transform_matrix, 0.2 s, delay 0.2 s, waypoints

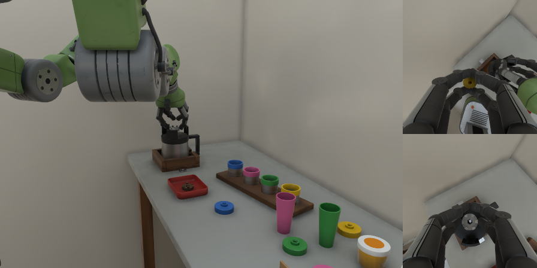R 610 208 999, 47 30 -83, 54 -84 0, 1, tips 18 -8 146, 18 9 146, -18 22 151, -18 -24 151. L 534 314 1089, 41 10 -91, 28 -96 2, 0, tips 19 5 146, 18 -2 145, -18 -5 147, -18 2 145. Base. Camera -177 -555 1258, 74 61 -27, 63 -77 0
right matrix: 0.699 0.538 0.471 0.610 0.448 -0.843 0.299 0.208 0.558 0.002 -0.830 0.999; gripper: 0.001; thumb: 0.018 -0.008 0.146; index: 0.018 0.009 0.146; middle: -0.018 0.022 0.151; ring: -0.018 -0.024 0.151
left matrix: 0.867 0.280 0.412 0.534 0.260 -0.960 0.104 0.314 0.424 0.017 -0.905 1.089; gripper: 0.000; thumb: 0.019 0.005 0.146; index: 0.018 -0.002 0.145; middle: -0.018 -0.005 0.147; ring: -0.018 0.002 0.145
base: 0.000 0.000 0.000

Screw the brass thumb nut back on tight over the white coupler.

right matrix: 0.706 0.527 0.473 0.611 0.439 -0.850 0.292 0.208 0.556 0.002 -0.831 0.983; thumb: 0.018 -0.009 0.146; index: 0.018 0.008 0.146; middle: -0.018 0.015 0.149; ring: -0.018 -0.017 0.149
left matrix: 0.868 0.284 0.407 0.535 0.264 -0.959 0.105 0.315 0.420 0.016 -0.907 1.088; thumb: 0.018 -0.010 0.138; index: 0.018 0.018 0.134; middle: -0.018 0.020 0.132; ring: -0.018 -0.019 0.132
base: -0.001 0.000 0.000
